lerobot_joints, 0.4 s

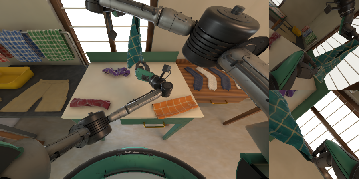R joints 101 -4 -84 62 18 -89 -28, 647 7 1317, 57 -82 1, 76 53 -38, 0, tips 11 42 124, 19 51 125, 6 45 63, -10 43 56, -22 41 51. L joints 39 -10 -63 74 117 101 -10, 553 -40 1091, 100 0 0, 0 -100 0, 0, tips 15 -41 124, 16 -56 125, 7 -44 67, -10 -40 59, -21 -40 54. Torso joints 342. Base. Head 0 48. Camera 96 0 1394, 64 0 -77, 0 -100 0
{"right_j1.pos": 101.2, "right_j2.pos": -4.0, "right_j3.pos": -83.6, "right_j4.pos": 62.0, "right_j5.pos": 18.1, "right_j6.pos": -89.2, "right_j7.pos": -27.9, "right_grip.pos": 0, "right_thumb_x.pos": 10.7, "right_thumb_y.pos": 42.0, "right_thumb_z.pos": 124.1, "right_index_x.pos": 18.5, "right_index_y.pos": 50.8, "right_index_z.pos": 125.5, "right_middle_x.pos": 6.5, "right_middle_y.pos": 44.8, "right_middle_z.pos": 62.8, "right_ring_x.pos": -9.7, "right_ring_y.pos": 43.2, "right_ring_z.pos": 55.6, "right_little_x.pos": -21.9, "right_little_y.pos": 41.5, "right_little_z.pos": 50.6, "left_j1.pos": 39.5, "left_j2.pos": -9.8, "left_j3.pos": -62.9, "left_j4.pos": 74.1, "left_j5.pos": 116.9, "left_j6.pos": 101.1, "left_j7.pos": -9.5, "left_grip.pos": 0, "left_thumb_x.pos": 15.1, "left_thumb_y.pos": -41.2, "left_thumb_z.pos": 124.0, "left_index_x.pos": 16.1, "left_index_y.pos": -55.8, "left_index_z.pos": 125.1, "left_middle_x.pos": 6.5, "left_middle_y.pos": -44.1, "left_middle_z.pos": 66.9, "left_ring_x.pos": -9.6, "left_ring_y.pos": -39.6, "left_ring_z.pos": 59.0, "left_little_x.pos": -21.2, "left_little_y.pos": -39.6, "left_little_z.pos": 53.6, "t1.pos": 341.6, "forward.pos": 0.0, "left.pos": 0.0, "turn_left.pos": 0.0, "pan.pos": 0.1, "tilt.pos": 48.1}

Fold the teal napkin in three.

{"right_j1.pos": 101.1, "right_j2.pos": -3.7, "right_j3.pos": -83.5, "right_j4.pos": 62.5, "right_j5.pos": 17.9, "right_j6.pos": -89.3, "right_j7.pos": -27.4, "right_grip.pos": 0, "right_thumb_x.pos": 16.7, "right_thumb_y.pos": 54.5, "right_thumb_z.pos": 119.5, "right_index_x.pos": 19.3, "right_index_y.pos": 38.3, "right_index_z.pos": 120.3, "right_middle_x.pos": 6.5, "right_middle_y.pos": 44.6, "right_middle_z.pos": 62.5, "right_ring_x.pos": -9.8, "right_ring_y.pos": 43.4, "right_ring_z.pos": 55.5, "right_little_x.pos": -21.4, "right_little_y.pos": 41.1, "right_little_z.pos": 51.3, "left_j1.pos": 39.3, "left_j2.pos": -9.0, "left_j3.pos": -63.0, "left_j4.pos": 75.0, "left_j5.pos": 116.8, "left_j6.pos": 100.6, "left_j7.pos": -9.3, "left_grip.pos": 0, "left_thumb_x.pos": 16.2, "left_thumb_y.pos": -51.7, "left_thumb_z.pos": 120.3, "left_index_x.pos": 17.4, "left_index_y.pos": -46.3, "left_index_z.pos": 121.8, "left_middle_x.pos": 6.6, "left_middle_y.pos": -44.1, "left_middle_z.pos": 64.0, "left_ring_x.pos": -9.7, "left_ring_y.pos": -40.7, "left_ring_z.pos": 57.4, "left_little_x.pos": -21.4, "left_little_y.pos": -41.1, "left_little_z.pos": 51.5, "t1.pos": 341.6, "forward.pos": -0.1, "left.pos": 0.0, "turn_left.pos": 0.0, "pan.pos": 0.0, "tilt.pos": 48.1}
